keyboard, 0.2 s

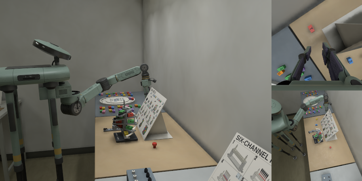R 99 457 1959, 14 99 -7, -37 -1 -93, 35. Base. Camera 1478, 0 20 98, 100 2 0

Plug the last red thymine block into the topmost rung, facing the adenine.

> d42 f26 w3 q15
